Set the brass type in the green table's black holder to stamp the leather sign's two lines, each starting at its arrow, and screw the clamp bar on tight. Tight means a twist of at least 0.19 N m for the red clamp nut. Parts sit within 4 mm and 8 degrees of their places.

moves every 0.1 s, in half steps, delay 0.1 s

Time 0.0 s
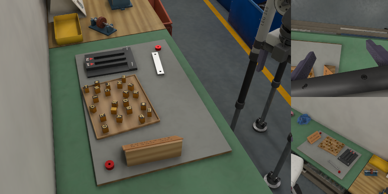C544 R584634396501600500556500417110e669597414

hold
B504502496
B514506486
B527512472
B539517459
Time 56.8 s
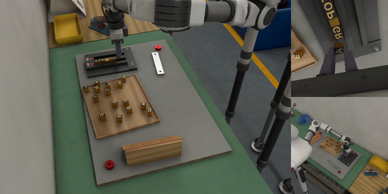C544 R465680500500600500480500598018e512595428

hold
hold
hold
R500512500
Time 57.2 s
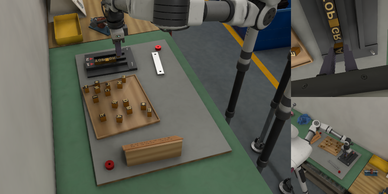C544 R465680500500600500478500597018e512595428

R498526499
R498532499
R498528499
R498520499
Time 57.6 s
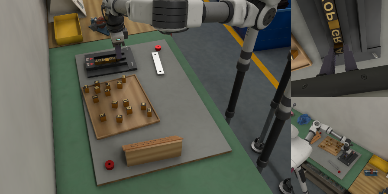C544 R464685500500600500478500597018e511598428

R496514499
hold
hold
hold
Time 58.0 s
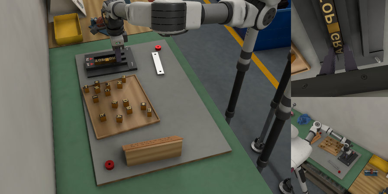C544 R464687500500600500478500598018e510599428

R500502500500500500510
hold
hold
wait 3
R500496500
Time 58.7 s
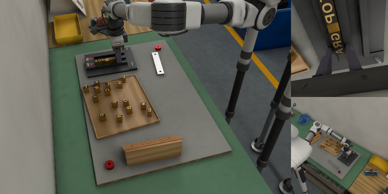C544 R464688500500600500478500598028e510599428

R500492500
R501482498
R501470498500502500500
R496470486500512500500
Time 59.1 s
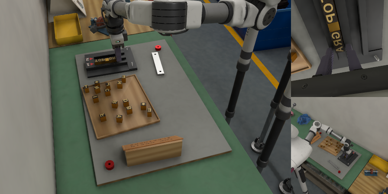C544 R464684500500600500478500598028e511597428

R490480468500528500500
R482492441500544500500
R473498411500562500500
R467500391499572502500
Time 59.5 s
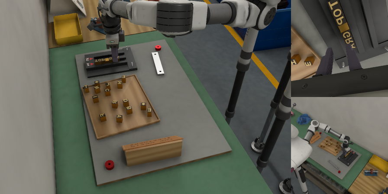C544 R460681488500600500510500600028e516598421

R466500380499576502500
R462500377499576502500
R463500375498576501500
R464502379498576501500
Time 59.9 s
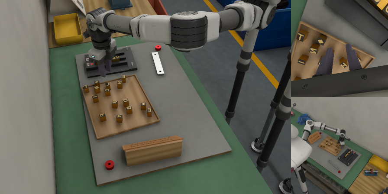C544 R453681462500600500561500579028e524602409

R467506391498576499500
R473510411500566500500
R482510439500548500500
R490508464499530502500
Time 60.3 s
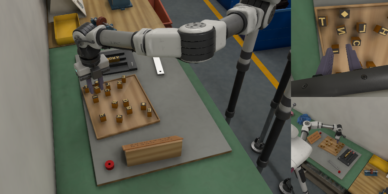C544 R447683442501600501590499543028e527607405

R496504486498514501500
R499502496
hold
R500500500500500500500
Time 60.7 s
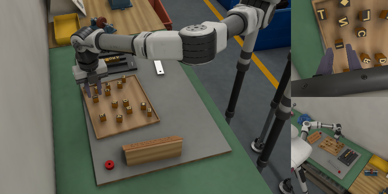C544 R447683440500600500593500537028e528607405

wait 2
R500512500
R500524500500498500496
R500530500
R500524500
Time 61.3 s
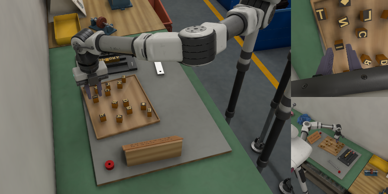C544 R447687440500600500592500538026e527609405

R502514501
hold
hold
R500500500500500500476
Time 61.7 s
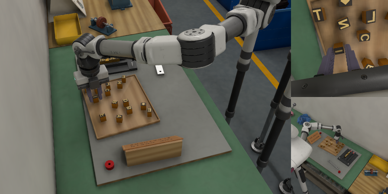C544 R447689440500600500592500538024e527610405

hold
hold
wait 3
R498492499
R498482499
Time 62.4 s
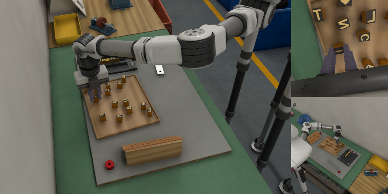C544 R447689440500600500592500538018e527610405

R500466500
R501452502500498500500
R505454512500490500500
R509464526500478500500
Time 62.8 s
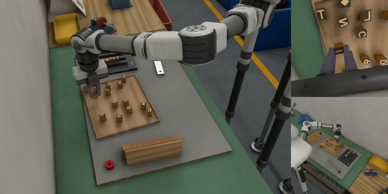C544 R447681441500600500592500540018e528606405

R519482549501462498500
R527494574502448499500
R533500595500440500500
R539500605500434500500
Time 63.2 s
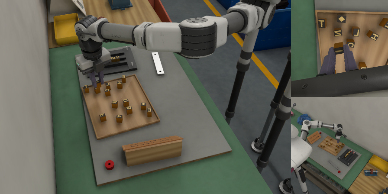C544 R451678453500600500575500566018e526601408

R542500610501432498500
R539500611502434499500
R539500611502434499500
R540500609500432500500
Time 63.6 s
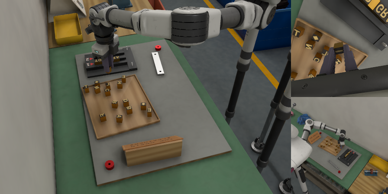C544 R460678477500600500536500593018e520597416

R537502602500434500500
R533506588501438498500
R525508565502450499500
R515508542502466501500
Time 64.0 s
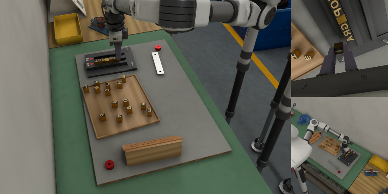C544 R467679497500600500490500599018e514593426

R507504521500482500500
R502502507500492500500
hold
hold
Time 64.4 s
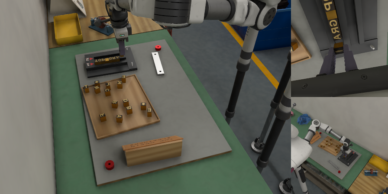C544 R468680501500600500477500597018e513593427

hold
hold
R500514500
R500526500
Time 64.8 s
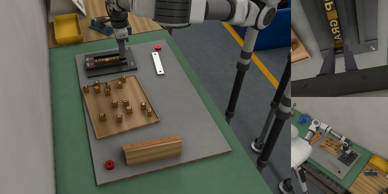C544 R468681501500600500477500597018e512594428

R498530501
R498526501
R496520499
R496514499
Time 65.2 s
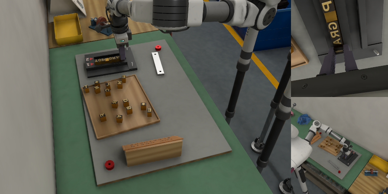C544 R468687501500600500477500597018e511597428

hold
R500502500
hold
hold
R500502500500500500510
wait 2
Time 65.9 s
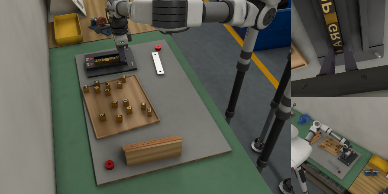C544 R468687501500600500477500597018e511597428

hold
hold
hold
R500496500
R500492500
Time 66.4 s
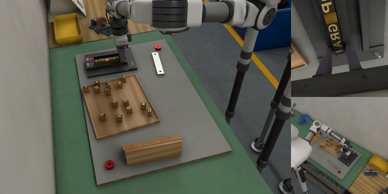C544 R468687501500600500477500597028e511597428

R501482498
R501470498500502500500
R495470488500512500500
R487482473500526500500
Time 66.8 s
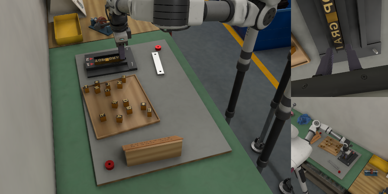C544 R467682500500600500481500598028e512595427

R478492452500540500500
R470498431500554500500
R462500414500564500500
R456500404500568500500
